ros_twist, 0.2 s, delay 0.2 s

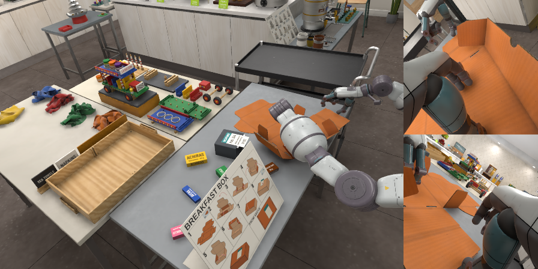R 805 -259 47, 41 16 -90, 83 35 44, 46, tips 13 10 147, 22 99 147, 8 54 93. L 845 28 23, 10 -3 -99, 20 98 -1, 88, tips 21 -3 154, 30 -111 154, 6 -112 155. Base. Camera 383 1022 959, 58 -50 -64, -72 -69 -11

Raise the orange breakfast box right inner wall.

right_twist: {linear: {x: 0.018, y: 0.077, z: 0.074}, angular: {x: 0.00, y: 0.00, z: 0.00}}
right_gripper: {position: 0.037}
right_thumb: {thumb_x: 0.011, thumb_y: 0.020, thumb_z: -0.008}
right_index: {index_x: 0.000, index_y: 0.000, index_z: 0.000}
right_middle: {middle_x: 0.000, middle_y: 0.000, middle_z: 0.000}
left_twist: {linear: {x: 0.000, y: 0.000, z: 0.000}, angular: {x: 0.00, y: 0.00, z: 0.00}}
left_gripper: {position: 0.091}
left_thumb: {thumb_x: 0.000, thumb_y: 0.000, thumb_z: 0.000}
left_index: {index_x: 0.000, index_y: 0.000, index_z: 0.000}
left_middle: {middle_x: 0.000, middle_y: 0.000, middle_z: 0.000}
cmd_vel: {linear: {x: 0.000, y: 0.000}, angular: {z: 0.00}}
